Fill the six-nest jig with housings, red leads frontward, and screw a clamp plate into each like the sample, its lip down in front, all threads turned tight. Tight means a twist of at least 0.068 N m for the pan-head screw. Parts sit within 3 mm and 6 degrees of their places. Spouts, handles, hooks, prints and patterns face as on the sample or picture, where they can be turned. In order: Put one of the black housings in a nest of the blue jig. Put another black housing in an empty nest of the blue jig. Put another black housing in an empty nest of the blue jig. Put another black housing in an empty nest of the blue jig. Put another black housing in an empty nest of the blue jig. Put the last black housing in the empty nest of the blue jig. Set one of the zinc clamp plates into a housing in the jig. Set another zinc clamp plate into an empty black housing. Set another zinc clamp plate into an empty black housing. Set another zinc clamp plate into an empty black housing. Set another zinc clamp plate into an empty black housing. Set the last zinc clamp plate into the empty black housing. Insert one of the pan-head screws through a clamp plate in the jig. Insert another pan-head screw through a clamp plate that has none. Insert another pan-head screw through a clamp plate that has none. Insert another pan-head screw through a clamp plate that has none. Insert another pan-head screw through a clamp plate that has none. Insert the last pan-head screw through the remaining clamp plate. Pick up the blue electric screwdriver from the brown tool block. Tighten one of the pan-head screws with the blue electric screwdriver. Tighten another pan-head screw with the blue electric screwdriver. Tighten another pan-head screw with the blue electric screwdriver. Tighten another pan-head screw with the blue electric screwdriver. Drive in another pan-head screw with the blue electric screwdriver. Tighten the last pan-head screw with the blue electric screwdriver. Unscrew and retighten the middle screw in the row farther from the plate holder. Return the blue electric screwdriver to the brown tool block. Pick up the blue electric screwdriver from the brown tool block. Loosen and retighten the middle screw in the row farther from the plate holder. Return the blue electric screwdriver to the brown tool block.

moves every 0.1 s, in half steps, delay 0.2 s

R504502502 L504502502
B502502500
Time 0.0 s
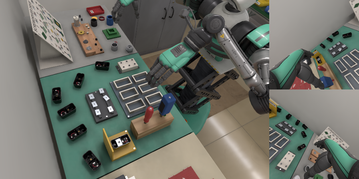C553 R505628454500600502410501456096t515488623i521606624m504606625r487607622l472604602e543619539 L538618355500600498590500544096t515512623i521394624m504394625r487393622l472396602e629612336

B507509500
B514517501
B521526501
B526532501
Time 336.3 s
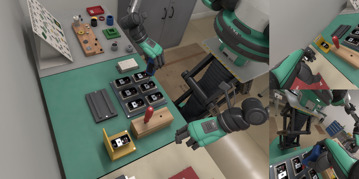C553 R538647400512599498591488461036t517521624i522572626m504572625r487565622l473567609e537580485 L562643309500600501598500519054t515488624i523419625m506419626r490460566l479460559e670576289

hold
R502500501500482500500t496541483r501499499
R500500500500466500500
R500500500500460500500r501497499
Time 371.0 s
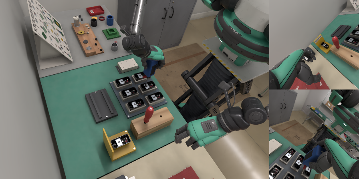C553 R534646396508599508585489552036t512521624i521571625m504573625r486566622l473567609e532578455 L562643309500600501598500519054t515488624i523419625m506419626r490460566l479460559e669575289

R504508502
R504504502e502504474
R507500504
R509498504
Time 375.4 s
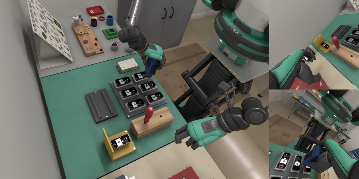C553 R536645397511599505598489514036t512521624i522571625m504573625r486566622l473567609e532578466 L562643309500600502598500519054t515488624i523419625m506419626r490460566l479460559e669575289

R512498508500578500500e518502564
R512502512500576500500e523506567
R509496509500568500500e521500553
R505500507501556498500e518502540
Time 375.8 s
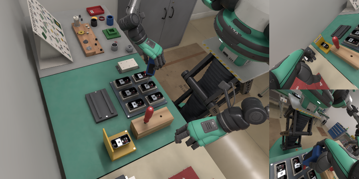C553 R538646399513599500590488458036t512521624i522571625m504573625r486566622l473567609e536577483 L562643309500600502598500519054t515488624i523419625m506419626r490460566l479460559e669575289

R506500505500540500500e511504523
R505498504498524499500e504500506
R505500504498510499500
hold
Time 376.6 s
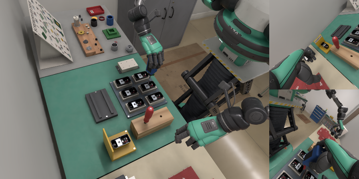C553 R539645400512599494562488422036t512521624i522571625m504573625r486566622l473567609e543577498 L562643309500600501598500519054t515488624i523419625m506419626r490460566l479460559e669575289

R504498502
hold
hold
hold
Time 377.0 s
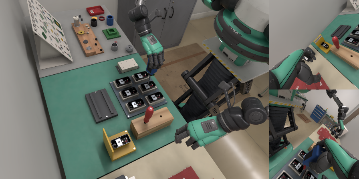C553 R539645400511599494562488422036t512521624i522571625m504573625r486566622l473567609e543577498 L562643309500600501598500519054t515488624i523419625m506419626r490460566l479460559e669576289

R500500500
R497500501
R497502501
R502504501
R504504502500498500500
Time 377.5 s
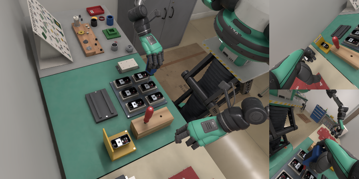C553 R538646400511599494562488422036t512521624i522571625m504573625r486566622l473567609e542577497 L562643309500600501598500519054t515488624i523419625m506419626r490460566l479460559e669576289

R503504504500496500500
R501502503500494500500
R502500501500492500500
R504500502500490500500
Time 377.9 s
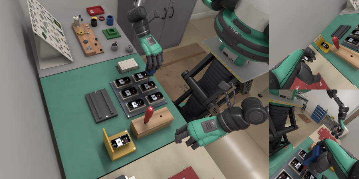C553 R538647400511599494563488423036t512521624i522571625m504573625r486566622l473567609e542577497 L562643309500600501598500519054t515488624i523419625m506419626r490460566l479460559e669576289

R501500503500490500500
R501500503
R504500502
hold
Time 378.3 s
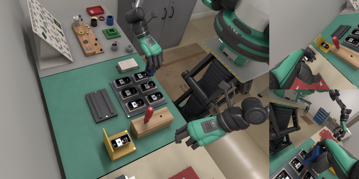C553 R538647400512599495568488428036t512521624i522571625m504573625r486566622l473567609e541578495 L562643309500600501598500519054t515488624i523419625m506419626r490460566l479460559e669576289

hold
R505500504499486502500
R503500504499468502500
R501500498502446501500
R501500498502432501500e463504406
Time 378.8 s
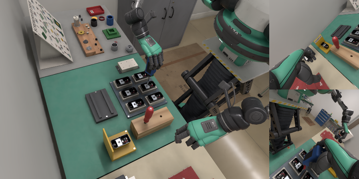C553 R538647400512599495573488433036t512521624i522571625m504573625r486566622l473567609e540578494 L562643309500600501598500519054t515488624i523419625m506419626r490460566l479460559e669576289

R501500498500424500500
R500500500500422500500
R502500501500422500500e478506398
R504500500501424503500
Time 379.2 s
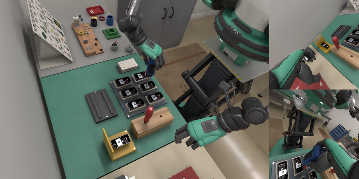C553 R537647400513599502596488477036t512521624i522571625m504573625r486566622l473567609e535578480 L562643309500600501598500519054t515488624i523419625m506419626r490460566l479460559e669575289

R503500499501424503500e491500404
R505500498501422503500
R504500497502422501500
R502500501500426500500e503498426
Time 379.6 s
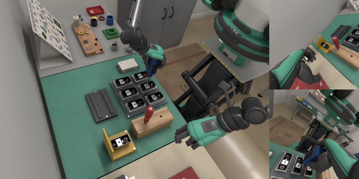C553 R537647400510599508594488533036t512521624i522571625m504573625r486566622l473567609e532578464 L562643309500600501598500519054t515488624i523419625m506419626r490460566l479460559e669576289

R502500501500442500500
R503500504499462502500
R505500504499482502500
hold
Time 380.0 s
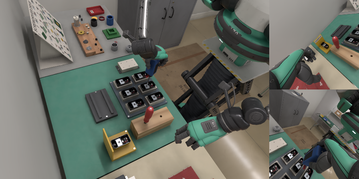C553 R537647399506599511568488572036t512521624i522571625m504573625r486566622l473567609e532576453 L562643309500600501598500519054t515488624i523419625m506419626r490460566l479460559e669575289

hold
R504500497502500501500
hold
hold
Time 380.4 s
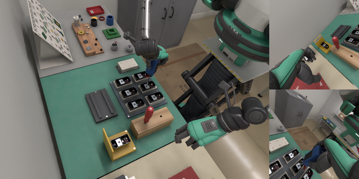C553 R537647399505599511564488576036t512521624i522571625m504573625r486566622l473567609e533576452 L562643309500600501598500519054t515488624i523419625m506419626r490460566l479460559e669575289

R504494506497504501500
R504490506497510501500
R502492501500520500500
R504496502500530500500
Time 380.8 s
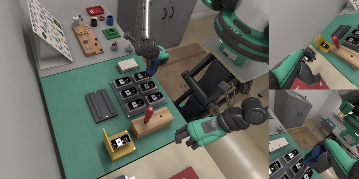C553 R537646399504599511566489574036t512521624i522571625m504573625r486566622l473567609e533576451 L562643309500600501598500519054t515488624i523419625m506419626r490460566l479460559e669575289

R504498502500544500500e500508513
R504498506498556499500
R503500508498566499500
R503500508498572499500e500510540
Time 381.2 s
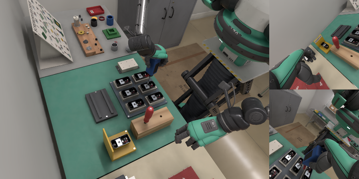C553 R537646399507599510583488554036t512521624i522571625m504573625r486566622l473567609e532577455 L562643309500600501598500519054t515488624i523419625m506419626r490460566l479460559e669575289

R505498504500574500500
R505496503500574500500
R506500505498572499500e509506555
R507498508497572501500e512502557
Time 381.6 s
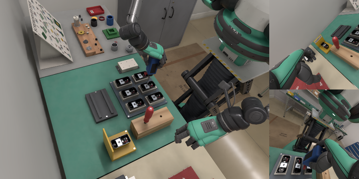C553 R537646400511599505599489505036t512521624i522571625m504573625r486566622l473567609e533577468 L562643309500600501598500519054t515488624i523419625m506419626r490460566l479460559e669575289

R506498505499572502500e518502560
R502496505498572499500e520500554
R505500507498564499500
R509498504499552502500
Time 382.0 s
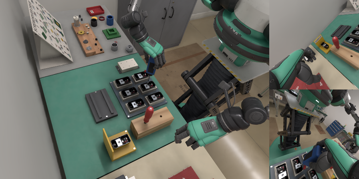C553 R538645400512599498588489453036t512521624i522571625m504573625r486566622l473567609e536577485 L562643309500600501598500519054t515488624i523419625m506419626r490460566l479460559e669576289

R505500503500536500500
R504500502500522500500t506541484i499477493r501496499
hold
R504498502
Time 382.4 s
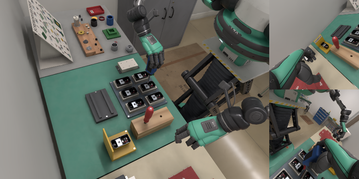C553 R538645400511599494566488426036t512521624i522571625m504573625r486566622l473567609e542577496 L562643309500600501598500519054t515488624i523419625m506419626r490460566l479460559e669575289

hold
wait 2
R502500501
R500502500
R500504500
